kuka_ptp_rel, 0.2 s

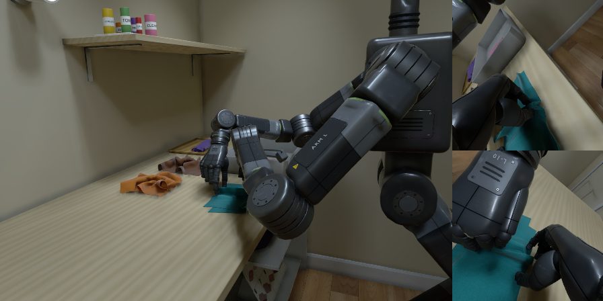R joints 51 11 -46 73 71 -81 -49, 483 11 826, -7 0 -100, -1 100 0, 30, tips 15 16 124, 15 79 126, 7 43 74, -10 40 66, -22 39 60. L joints 40 28 -56 110 57 -68 -32, 386 3 816, 18 -1 -98, -1 100 -1, 0, tips 14 -42 124, 16 -56 126, 7 -45 63, -10 -43 56, -22 -41 51. Torso joints 295. Base. Camera 84 926 1191, 37 -90 -24, -93 -38 -2

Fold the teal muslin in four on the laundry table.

R: PTP_REL {A1 -0.18, A2 -0.15, A3 -0.08, A4 -0.52, A5 -0.11, A6 0.35, A7 -0.46}
